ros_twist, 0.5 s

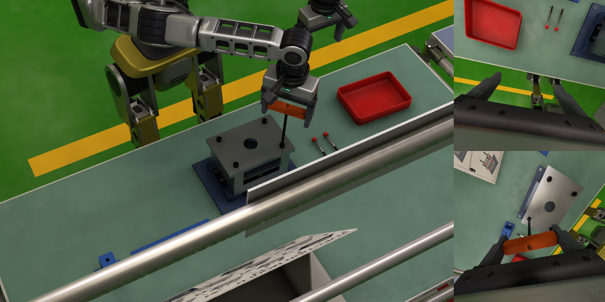R 540 -5 1173, 0 -1 -100, -84 -55 1, 89. L 371 224 1131, 0 0 -100, -11 -99 0, 110. Base. Camera 1295 -699 2374, -49 35 -80, 56 83 2

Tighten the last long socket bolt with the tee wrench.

right_twist: {linear: {x: -0.001, y: 0.001, z: 0.016}, angular: {x: 0.00, y: 0.00, z: 0.25}}
right_gripper: {position: 0.079}
left_twist: {linear: {x: 0.000, y: 0.000, z: 0.000}, angular: {x: 0.00, y: 0.00, z: 0.00}}
left_gripper: {position: 0.110}
cmd_vel: {linear: {x: 0.000, y: 0.000}, angular: {z: 0.000}}
